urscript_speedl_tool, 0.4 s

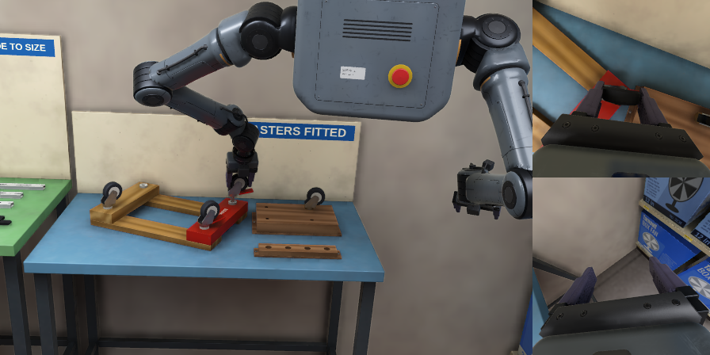R 638 602 1485, 39 65 65, 88 -4 -48, 94. L -60 633 1716, -10 87 49, 98 0 19, 59. Base. Camera 761, 2 34 94, 100 -5 0

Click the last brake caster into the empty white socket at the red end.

speedl(in_tool([0.000, 0.000, 0.000, 0.00, 0.00, 0.00]), a=5) # right
rq_move(0) # right
speedl(in_tool([-0.029, -0.001, 0.043, 0.00, 0.00, 0.00]), a=5) # left
rq_move(121) # left
set_base([0.000, 0.000, 0.000])
